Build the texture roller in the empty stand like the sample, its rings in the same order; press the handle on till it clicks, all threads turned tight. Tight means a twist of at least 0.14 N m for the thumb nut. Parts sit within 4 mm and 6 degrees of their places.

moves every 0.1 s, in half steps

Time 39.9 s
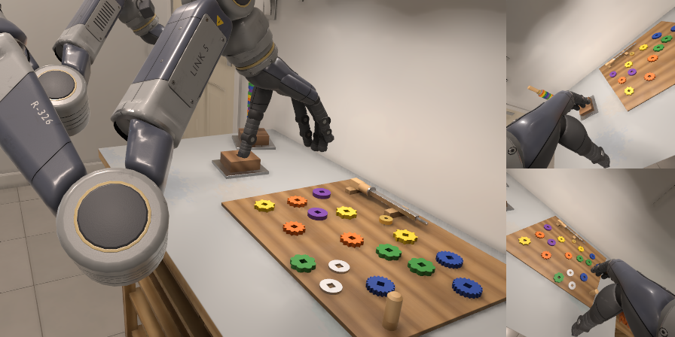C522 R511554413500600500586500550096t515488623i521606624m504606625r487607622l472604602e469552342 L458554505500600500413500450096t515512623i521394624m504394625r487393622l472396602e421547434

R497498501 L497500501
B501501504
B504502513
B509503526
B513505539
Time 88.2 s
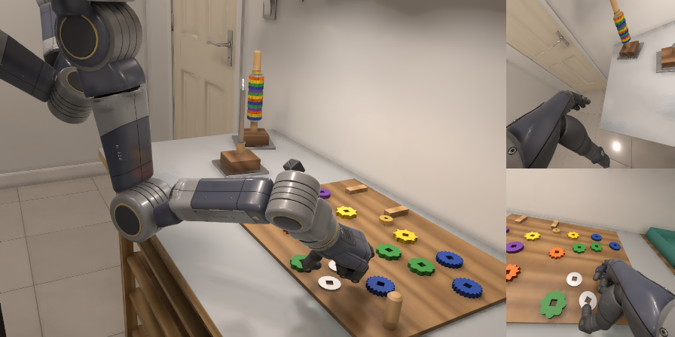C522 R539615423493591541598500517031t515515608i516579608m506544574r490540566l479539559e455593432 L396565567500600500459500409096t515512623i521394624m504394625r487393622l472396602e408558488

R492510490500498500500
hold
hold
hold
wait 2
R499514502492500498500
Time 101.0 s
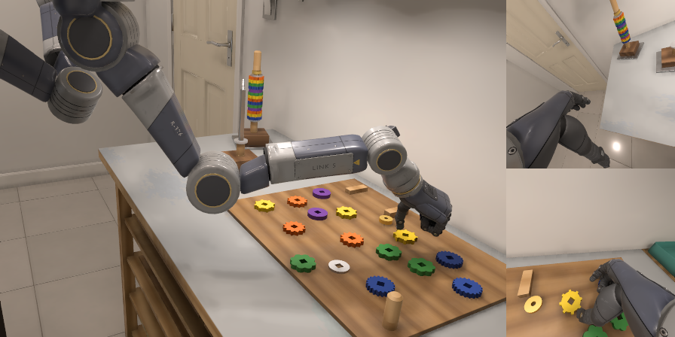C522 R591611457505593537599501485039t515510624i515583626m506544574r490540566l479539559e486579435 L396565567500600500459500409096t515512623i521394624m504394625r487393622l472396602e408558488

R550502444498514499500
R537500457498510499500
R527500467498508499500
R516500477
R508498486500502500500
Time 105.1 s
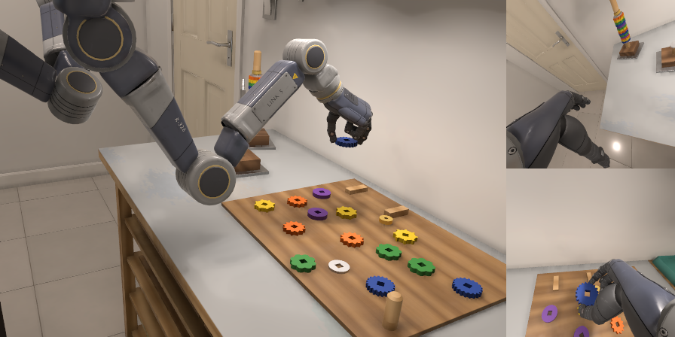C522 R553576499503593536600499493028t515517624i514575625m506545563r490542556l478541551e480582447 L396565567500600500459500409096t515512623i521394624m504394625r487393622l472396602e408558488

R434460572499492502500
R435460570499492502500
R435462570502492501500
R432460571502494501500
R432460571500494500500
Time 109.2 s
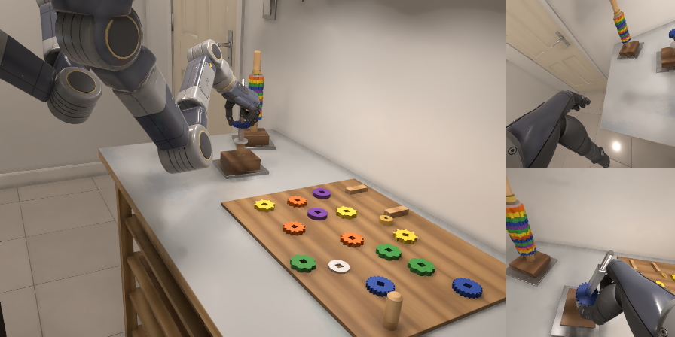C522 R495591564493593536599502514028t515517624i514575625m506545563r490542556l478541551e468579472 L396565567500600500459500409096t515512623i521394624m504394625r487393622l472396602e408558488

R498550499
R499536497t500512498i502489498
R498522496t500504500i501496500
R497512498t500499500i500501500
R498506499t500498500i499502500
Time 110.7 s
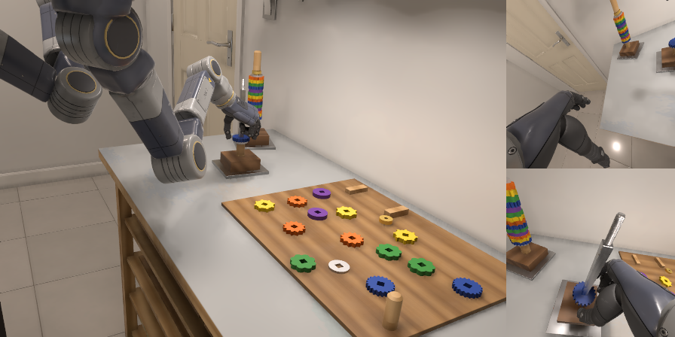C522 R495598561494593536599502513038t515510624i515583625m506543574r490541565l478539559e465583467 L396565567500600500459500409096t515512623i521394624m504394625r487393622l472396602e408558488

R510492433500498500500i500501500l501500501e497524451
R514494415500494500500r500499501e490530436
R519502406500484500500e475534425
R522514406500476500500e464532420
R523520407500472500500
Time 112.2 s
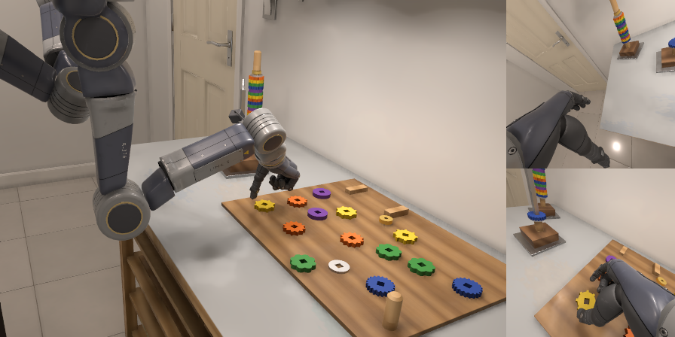C522 R511611498474593525570500571039t515510624i515584625m506543574r490540566l479539559e444595435 L396565567500600500459500409096t515512623i521394624m504394625r487393622l472396602e408558488

R502502485500494500500
hold
hold
hold
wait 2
R498512499
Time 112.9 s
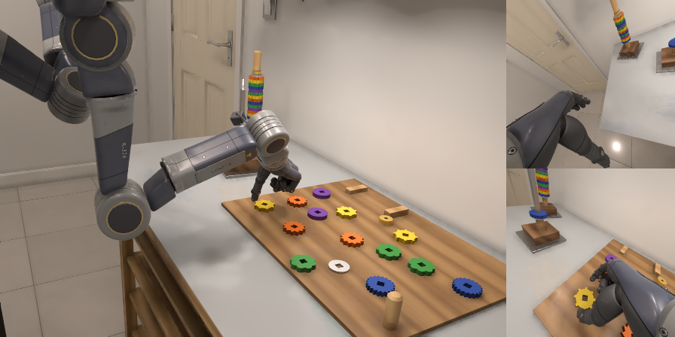C522 R512612497474593525569500572039t515510624i515584625m506543574r490540566l479539559e444595435 L396565567500600500459500409096t515512623i521394624m504394625r487393622l472396602e408558488

R500526500499500497500t500501500i500499500
R500530500
R498526499t500504500i500496500
R498518499t500505500i500495500
R498510499i500495500
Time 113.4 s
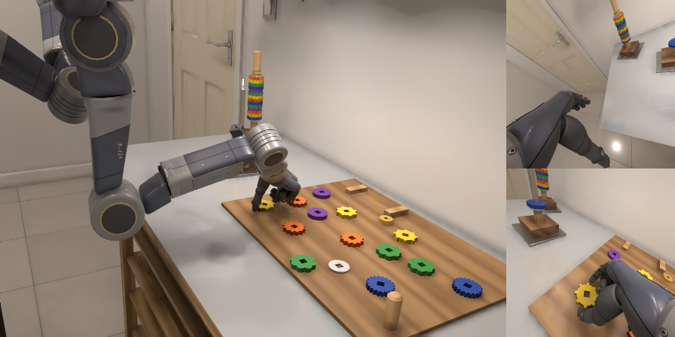C522 R512619497475594525569500572034t515513624i515580625m506543574r490540566l479539559e441595435 L396565567500600500459500409096t515512623i521394624m504394625r487393622l472396602e408558488

Rt500504500i500496500
hold
Rt499504500i500495500
Rt499505500i500495500
Ri500495500
Rt499504500i500497500
Rt500509499i501492499m500500498r500500498l500500499
Rt500515498i501487497m500500497r500500497l500500497
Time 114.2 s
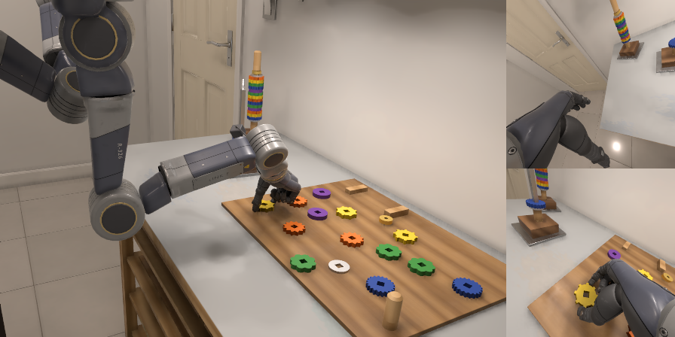C522 R512619497475594524569500572030t516513625i515573626m506543574r490540565l479539559e442595435 L396565567500600500459500409096t515512623i521394624m504394625r487393622l472396602e408558488

R497492501t500517498i501487497m500500497r500500497
R497470501t500518497i501487497m500500497r500500497l501501497
R496440507500502500500i502486497m500500497r500500497
R493416515500506500500t501516498m500500497l501501498
R489406531500510500500m500500497r500501497l500500498
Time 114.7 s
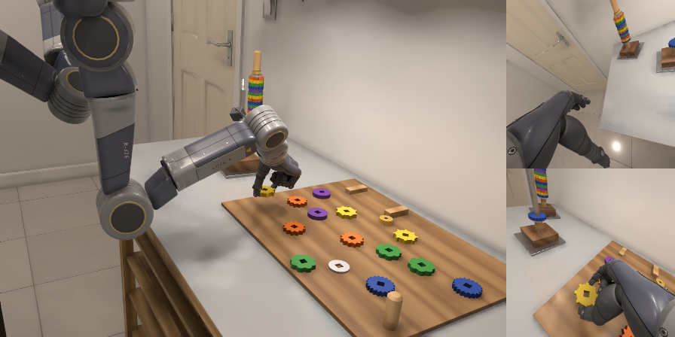C522 R512610498475594525570500571028t515515624i515573625m506543569r490540561l479540555e446595436 L396565567500600500459500409096t515512623i521394624m504394625r487393622l472396602e408558488

R486406547500514500500
R483412560500516500500m500500497r500501497l500500498
R479416567502520501500e563484526
R478418568502520501500
R481418568500520500500t502516498m500501498r500501499l500501499
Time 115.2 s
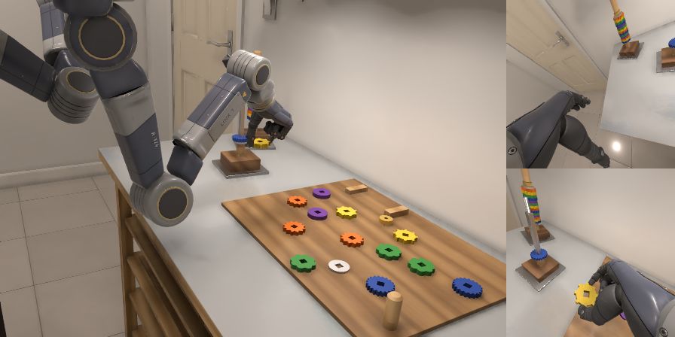C522 R507583515479594529581500558028t515515624i515573625m506543565r490542557l479540552e462591443 L396565567500600500459500409096t515512623i521394624m504394625r487393622l472396602e408558488

R479418569500522500500
R478418568500522500500
R477420570502520501500
R477422573503520499500
R477430577501522498500
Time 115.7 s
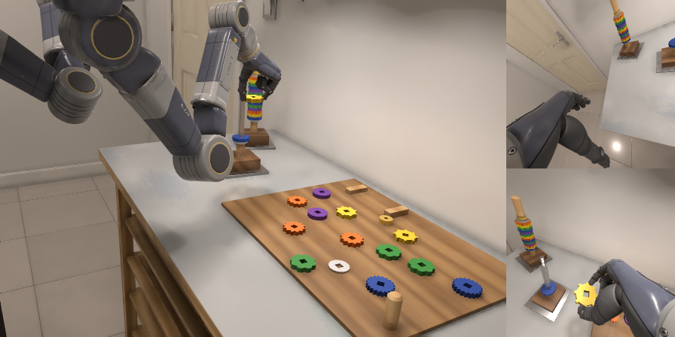C522 R503561535486593533591500541028t516515625i515573625m506544563r490542557l478541552e478577464 L396565567500600500459500409096t515512623i521394624m504394625r487393622l472396602e408558488

R475444585500524500500
R475462585500522500500
R474478578500520500500e495454560
R479490567501516498500
R484498551503512499500
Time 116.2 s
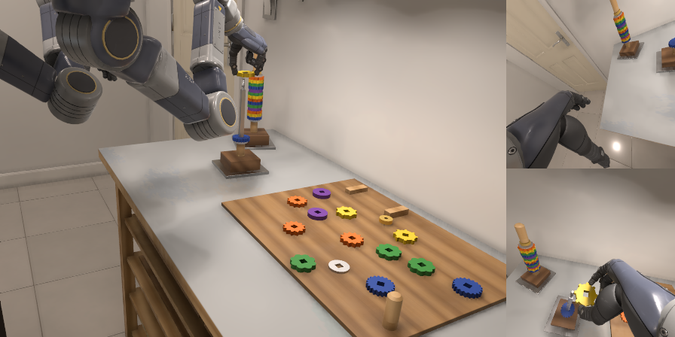C522 R497552558493594534598500522028t516515625i515573625m506544563r490542557l478541552e479563483 L396565567500600500459500409096t515512623i521394624m504394625r487393622l472396602e408558488

R489502533502508501500
R493502519500504500500
R496500511501502498500
hold
hold
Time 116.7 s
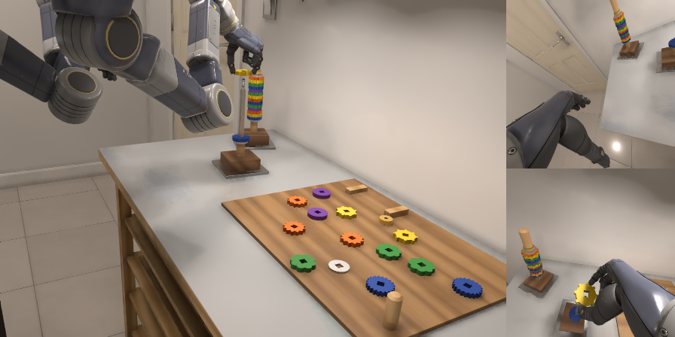C522 R495552564494593535598500517028t516515625i515573625m506544563r490542557l478541552e477561486 L396565567500600500459500409096t515512623i521394624m504394625r487393622l472396602e408558488

hold
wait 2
R499516497499500502500
R499534495498502503500
R500544496
R499550497
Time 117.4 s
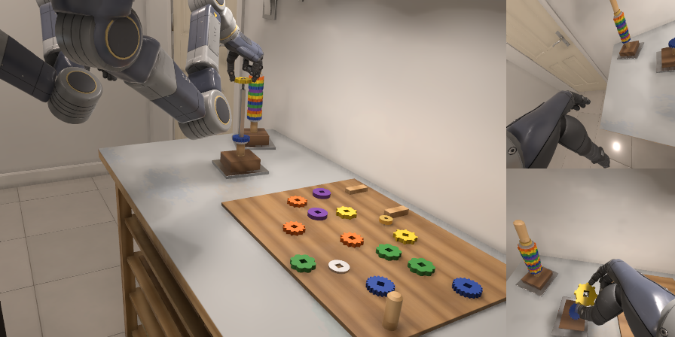C522 R496559563493594534599501516028t516515625i515573625m506544563r490542557l478541552e476565484 L396565567500600500459500409096t515512623i521394624m504394625r487393622l472396602e408558488

R498556496
R497560498
R498574499
R498590499e486538461
R498588499e488534462
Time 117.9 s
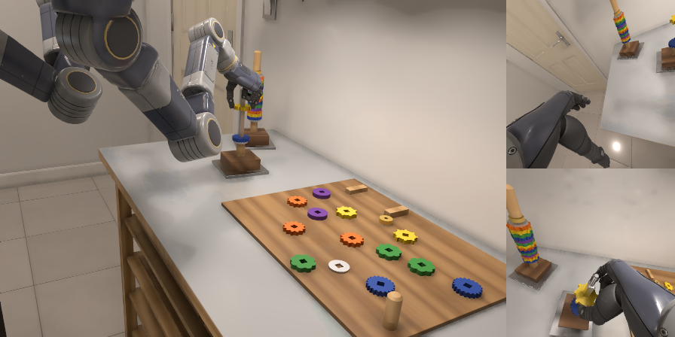C522 R496579563493594534599501517028t516515625i515573625m506544563r490542557l478541552e472575475 L396565567500600500459500409096t515512623i521394624m504394625r487393622l472396602e408558488

R498578499
R497560498
R497544498t500512498i501489498m500501500r500501499
R498528499t500504500i500496500m500501500r500500499
R499516497t500499500i500501500m500499500r500499500
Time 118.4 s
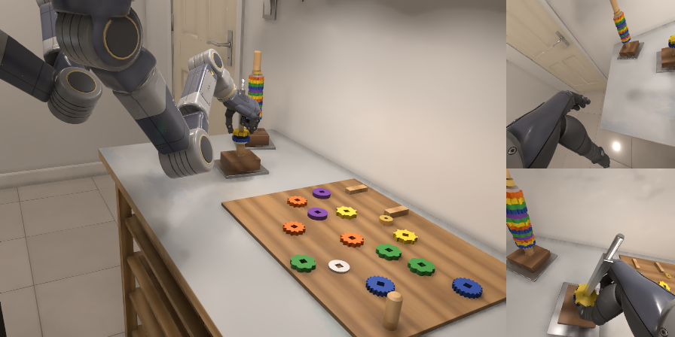C522 R496595563493594534599501516029t516515624i515574625m506545563r490543556l478541551e468580469 L396565567500600500459500409096t515512623i521394624m504394625r487393622l472396602e408558488

R499508497t500498500i500502500m500499500r500500501
Rt500497500i500503500
R498498499t500496500i500504500
Rt500497500i500506500m500500505r500499504l500499501
Rt499500500m500499507l501498506
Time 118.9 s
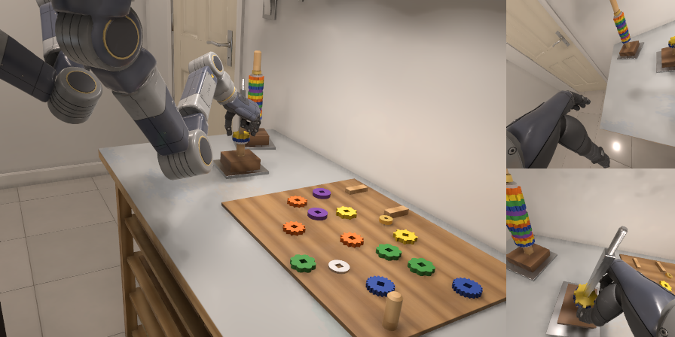C522 R496596563493594534599501516036t516510625i515579626m506544564r490542558l478541552e468581469 L396565567500600500459500409096t515512623i521394624m504394625r487393622l472396602e408558488

Rm500500508
Rm500500506r500500502l500499503
Rt500501500r500500502l500500502
R499498495t500499500i500502500m500500502
R501494479r499500502l500500502
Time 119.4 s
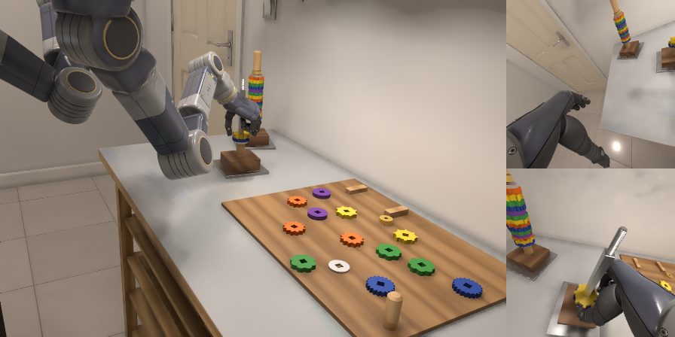C522 R496596563493594534599501516036t515511625i515582626m506543573r490541563l478539558e468581469 L396565567500600500459500409096t515512623i521394624m504394625r487393622l472396602e408558488

R506492459r499500502
R515492437500498500500r500500502
R521496419500496500500l501500501
R534504413500492500500r500499501
R547516414500486500500r500499501
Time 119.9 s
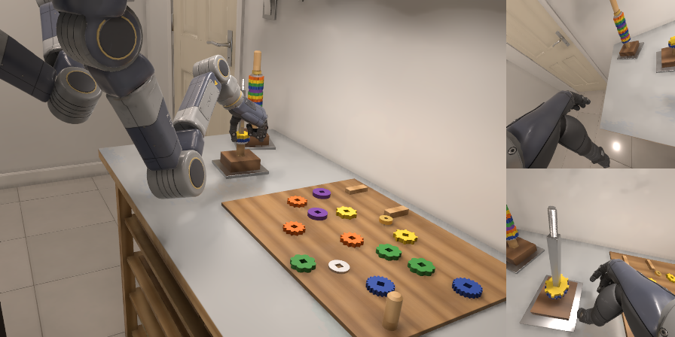C522 R500595547492594534598501519038t515510625i515583626m506543574r490541565l479539559e465588455 L396565567500600500459500409096t515512623i521394624m504394625r487393622l472396602e408558488

R554524418500484500500
R555528423500482500500
R557530424501480498500
R559532426501482498500
R556530426500482500500e489504468
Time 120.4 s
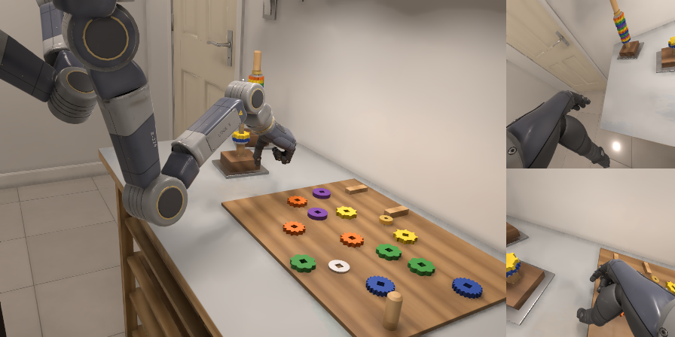C522 R517604523486593533593501536038t515510625i515583625m506543574r490540566l479539560e457593441 L396565567500600500459500409096t515512623i521394624m504394625r487393622l472396602e408558488

R555528428500482500500
R548524435501484498500
R538520448501488498500
R529516459498490499500
R523510469498492499500
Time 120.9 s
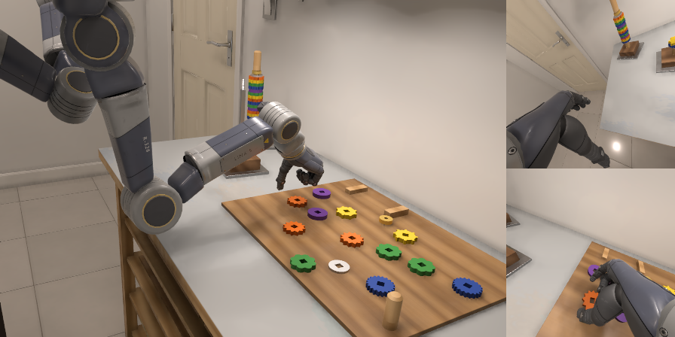C522 R529610507482593531587501549038t515510625i515583625m506543574r490540566l479539560e457593437 L396565567500600500459500409096t515512623i521394624m504394625r487393622l472396602e408557488

R514506480
R505504487500498500500
hold
R499498497
hold
hold
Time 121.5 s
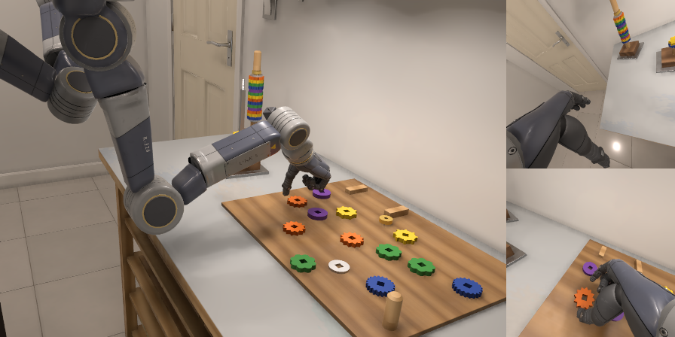C522 R532612504481593531586501551038t515510625i515583625m506543574r490540566l479539560e458593437 L396565567500600500459500409096t515512623i521394624m504394625r487393622l472396602e408557488

hold
R500512500501498498500
R502526501i500499500
R500528500t500505500i500495500m500500499l500500499
R497524501t500503500i500497500m500500501l500500499
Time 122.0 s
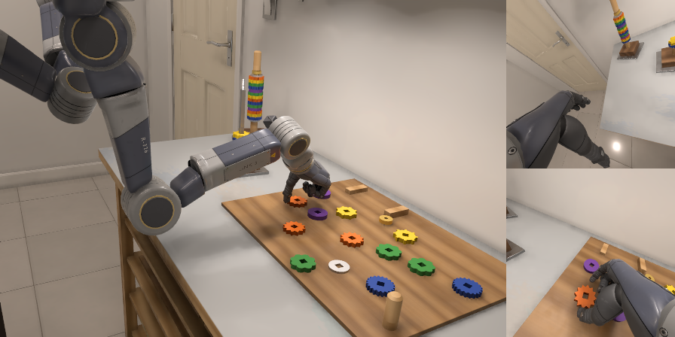C522 R532617504481593531586500552034t515512625i515580626m506543573r490540566l479539559e456593436 L396565567500600500459500409096t515512623i521394624m504394625r487393622l472396602e408558488

R496518500t500504500i500495500m500500501l500499500
R498508499t500504500l500500501
R498504499i500497500
Rt500501500i501498500
Rt500506499i501493499m500500498r500500499l500500498
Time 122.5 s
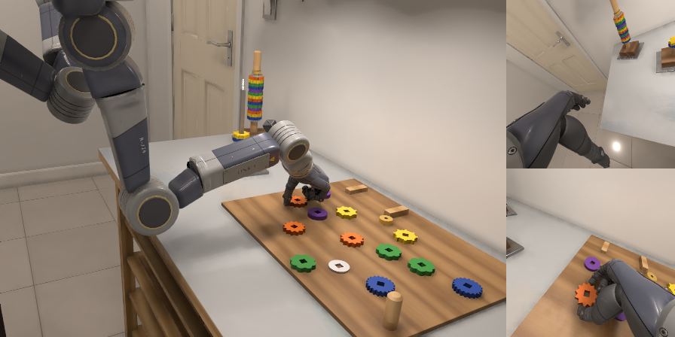C522 R532619504481593531586500552031t516513625i515576626m506543574r490540566l479539560e456593436 L396565567500600500459500409096t515512623i521394624m504394625r487393622l472396602e408557488

Rt500512498i501488498m500500497r500500497l501500497
Rt500516498i501486498m500500497
R498502499t500517498m500500497r500500497l501501497
R498498499i501488498m500500497r500500497
R497480501t500518497i501487497m500500497l500500498
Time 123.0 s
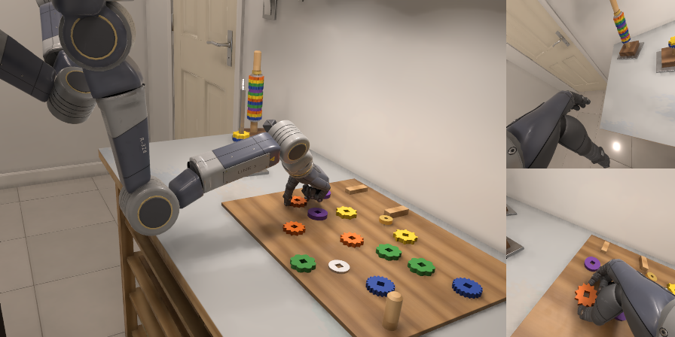C522 R532619504481593531586500552028t516515624i515573625m506543570r490540562l479540556e456593436 L396565567500600500459500409096t515512623i521394624m504394625r487393622l472396602e408558488

R496454502m500500497r500500497l500500498
R492426509501502498500t501517498m500500497l500500498
R483408520500504500500
R474404536500506500500t501515498i502485497m500500497r500501498l500501498
R466408549500506500500
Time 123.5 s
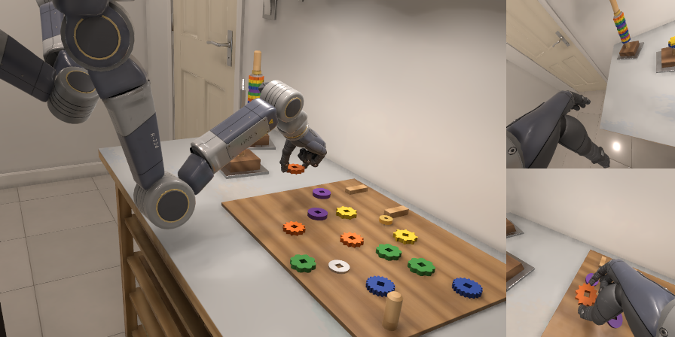C522 R528597511483593532587500548028t515516624i515574625m506543565r490541558l479540552e462591439 L396565567500600500459500409096t515512623i521394624m504394625r487393622l472396602e408557488

R461414558500508500500e548482524
R460418560500508500500m500501498r499501499l500501499
R460420560500508500500
R459418561500510500500
R459418561500510500500m500501500r500501499
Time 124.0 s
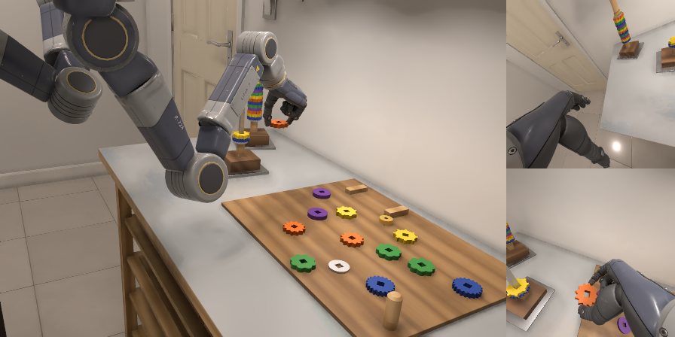C522 R518574528486593533591500541028t515516624i515574625m506545563r490542557l478542551e476584450 L396565567500600500459500409096t515512623i521394624m504394625r487393622l472396602e408558488

R459418561502508501500
R458420563502508501500
R454426566500508500500
R450438572500510500500
R448450576500510500500e503446572
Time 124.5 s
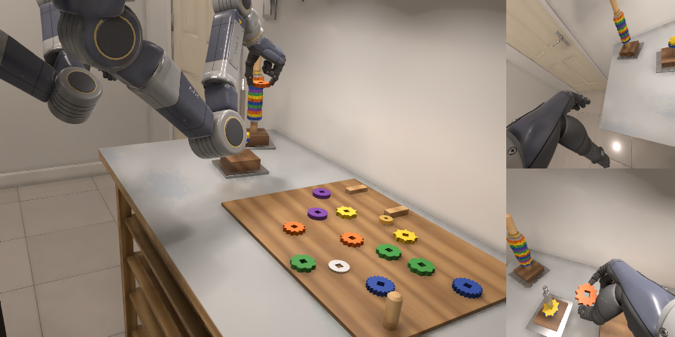C522 R506555547488593534595500532029t515516624i515574625m506545563r490542556l478542551e484570470 L396565567500600500459500409096t515512623i521394624m504394625r487393622l472396602e408558488

R450468572500508500500e495456560
R456486565501508498500e485468549
R465496551501506498500
R473500537502504501500
R481502524502502501500
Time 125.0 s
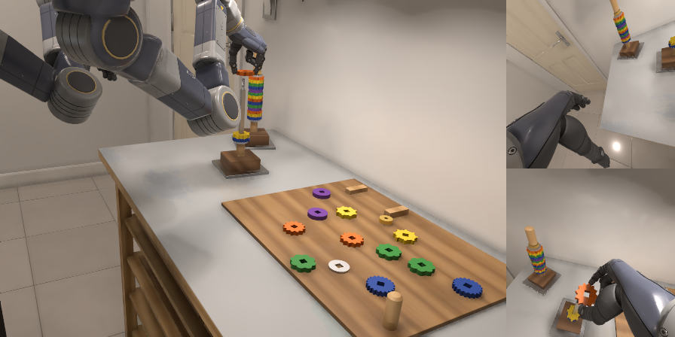C522 R496552563490593535596500526029t515516624i515574625m506545563r490542556l478542551e480561483 L396565567500600500459500409096t515512623i521394624m504394625r487393622l472396602e408558488

R489500514
hold
hold
hold
hold
hold
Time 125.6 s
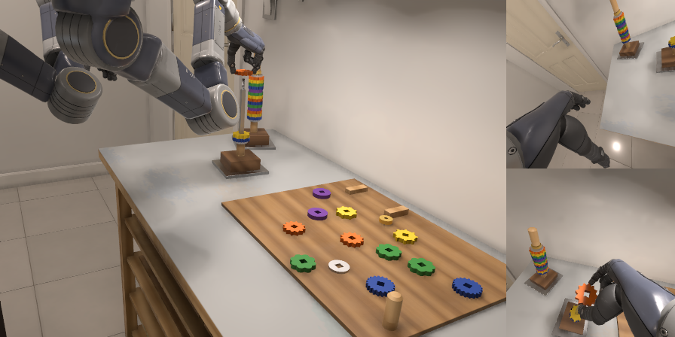C522 R495552564490593535596500526029t515516624i515574625m506545563r490542556l478542551e480561484 L396565567500600500459500409096t515512623i521394624m504394625r487393622l472396602e408558488

R497516498498502499500
R497534498
R497544498
R499550497
R499552497
